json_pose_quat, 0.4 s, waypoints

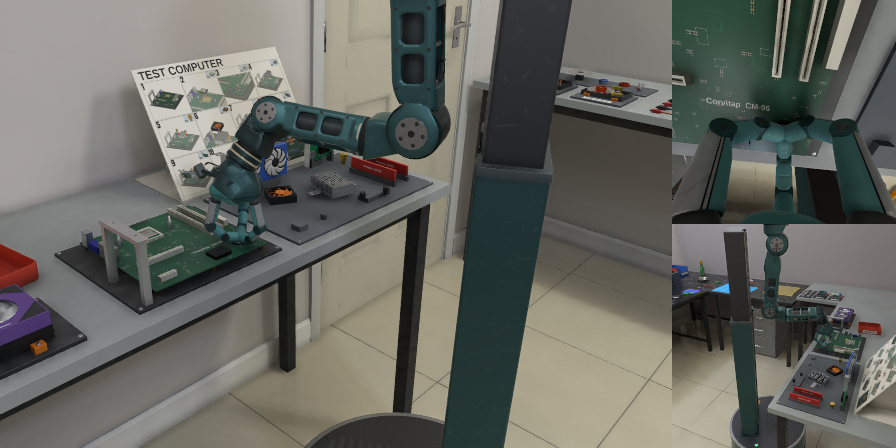R 351 18 15, 1 0 -100, -77 -64 -1, 0, tips 0 -7 135, 6 4 135, -6 3 135. Base. Camera -83 1042 579, 21 -88 -43, -97 -25 2
{"arm": {"position": [0.351, 0.018, 0.015], "rotation": [0.003, -0.906, 0.422, -0.003], "gripper": 0.000, "thumb": [0.000, -0.007, 0.135], "index": [0.006, 0.004, 0.135], "middle": [-0.006, 0.003, 0.135]}, "base": [0.000, 0.000, 0.000]}

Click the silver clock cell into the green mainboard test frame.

{"arm": {"position": [0.352, 0.018, 0.032], "rotation": [0.000, -0.906, 0.422, 0.000], "thumb": [0.000, 0.002, 0.129], "index": [-0.006, -0.003, 0.126], "middle": [0.008, -0.005, 0.125]}}
